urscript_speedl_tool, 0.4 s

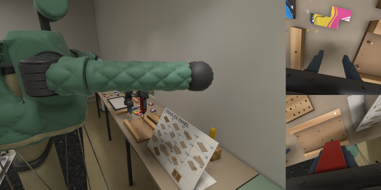R -12 466 996, 0 100 -1, 33 0 -94, 42. L -147 652 1278, 0 100 0, 45 0 -89, 50. Base. Camera 1515, -1 36 93, 100 3 0

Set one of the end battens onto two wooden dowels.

speedl(in_tool([0.000, 0.000, 0.000, 0.00, 0.00, 0.00]), a=5) # right
rq_move(181) # right
speedl(in_tool([-0.098, -0.192, 0.000, 0.00, 0.00, 0.00]), a=5) # left
rq_move(138) # left
set_base([0.000, 0.000, 0.000])
